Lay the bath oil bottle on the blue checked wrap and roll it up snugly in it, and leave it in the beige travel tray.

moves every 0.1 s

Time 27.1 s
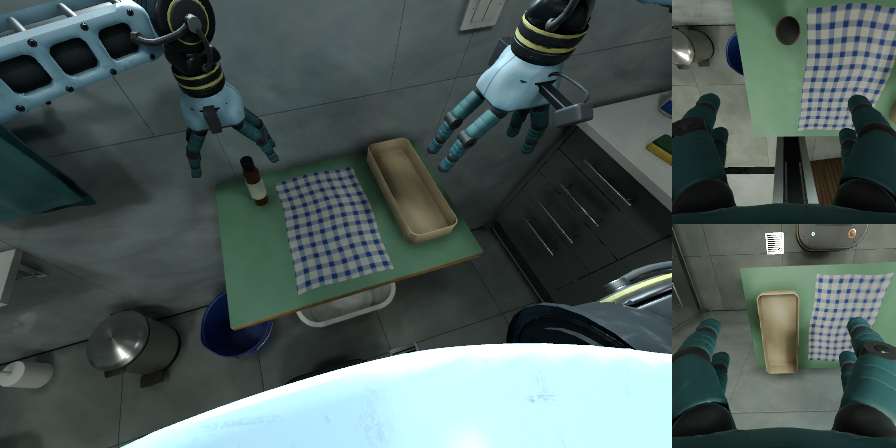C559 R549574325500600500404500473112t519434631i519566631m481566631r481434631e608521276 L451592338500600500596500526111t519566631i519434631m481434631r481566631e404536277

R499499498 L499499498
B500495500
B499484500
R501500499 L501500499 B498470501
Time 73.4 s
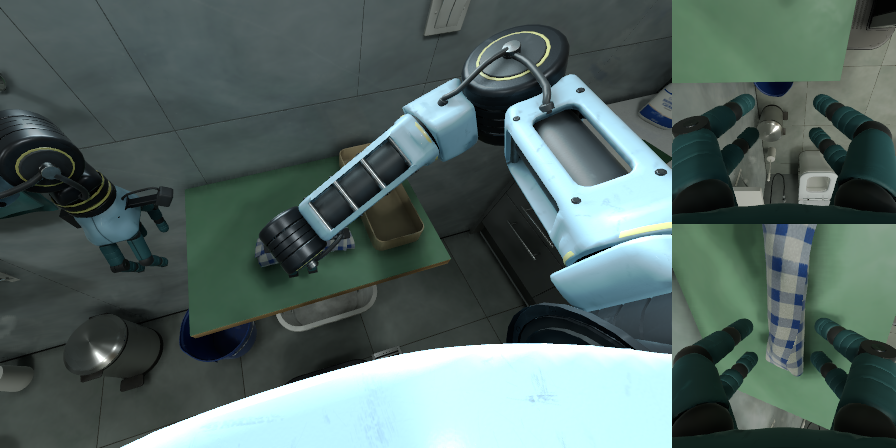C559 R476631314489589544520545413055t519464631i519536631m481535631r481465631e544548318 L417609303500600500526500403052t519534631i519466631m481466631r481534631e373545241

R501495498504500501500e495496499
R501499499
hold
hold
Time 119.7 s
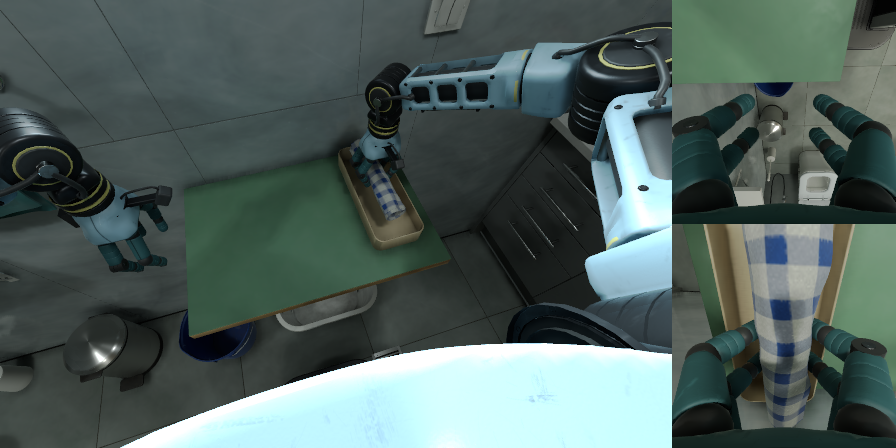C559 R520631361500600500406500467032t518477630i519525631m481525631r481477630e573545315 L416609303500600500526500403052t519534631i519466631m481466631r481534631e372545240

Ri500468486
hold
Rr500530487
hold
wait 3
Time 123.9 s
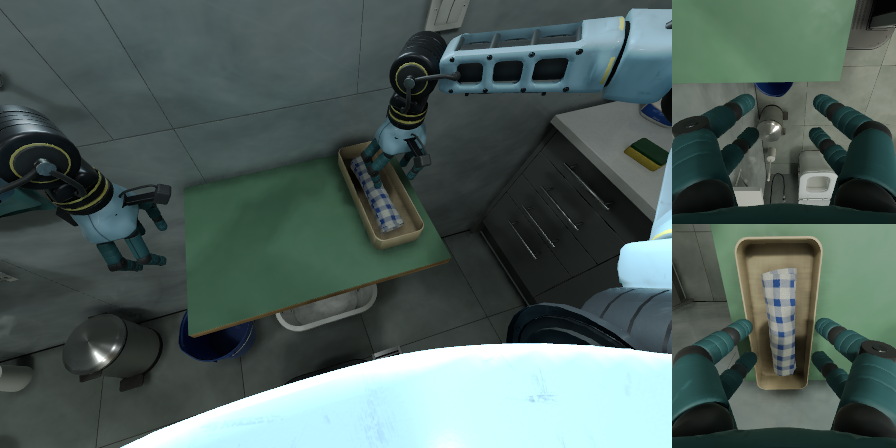C559 R524611345500600501405500470056t518464631i519536631m481536631r481464631e588535307 L416608303500600500526500403052t519534631i519466631m481466631r481534631e372544240

hold
hold
hold
hold
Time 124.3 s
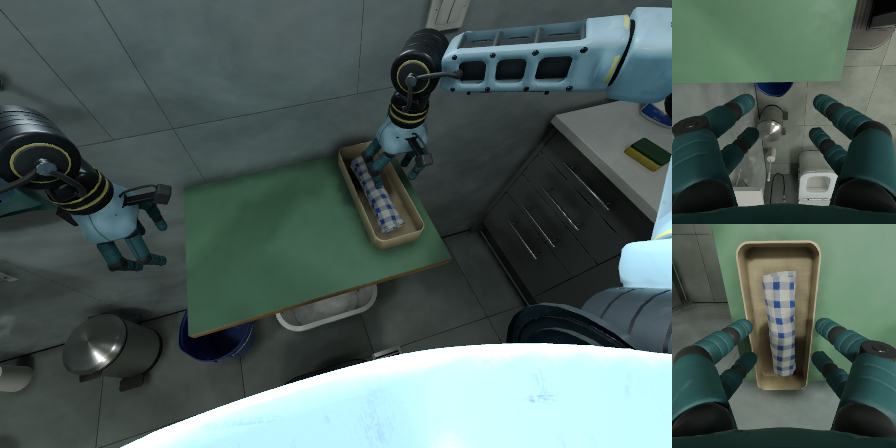C559 R524611345500600500405500470056t518464631i519536631m481536631r481464631e588535306 L416608303500600500526500403052t519534631i519466631m481466631r481534631e373544240

hold
hold
hold
hold
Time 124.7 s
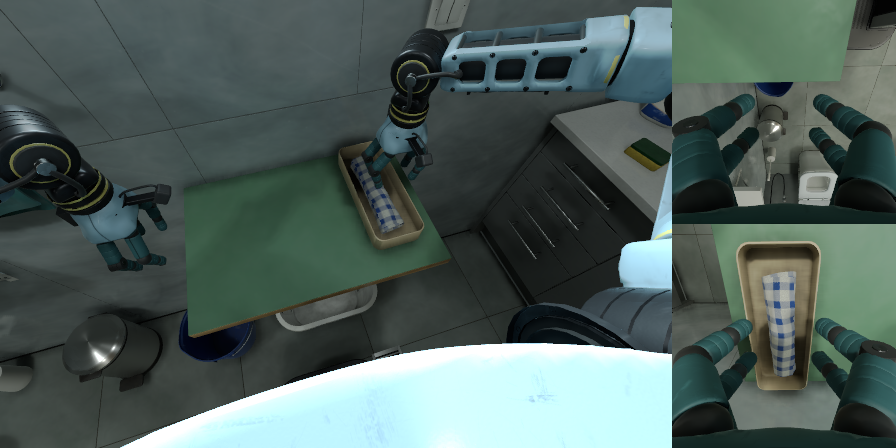C559 R524611345500600500405500470056t518464631i519536631m481536631r481464631e588535306 L416608303500600500526501403052t519534631i519466631m481466631r481534631e373544240

hold
hold
hold
hold
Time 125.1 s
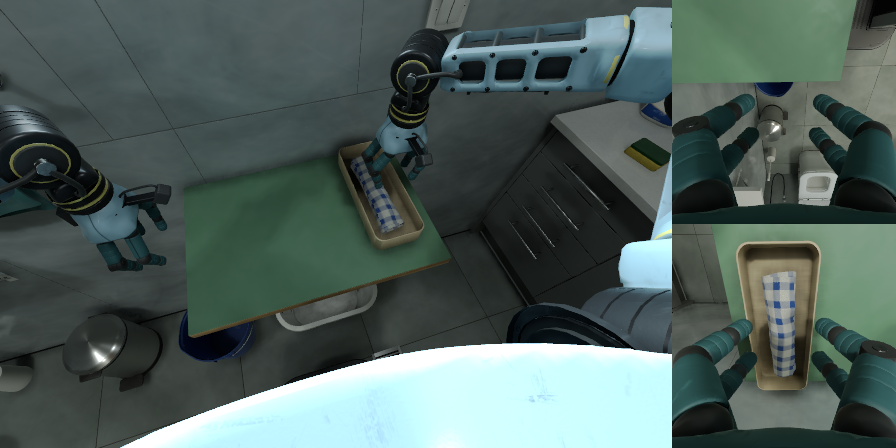C559 R524611345500600500405500470056t518464631i519536631m481536631r481464631e588535306 L416608303500600500526500403052t519534631i519466631m481466631r481534631e373544240

done
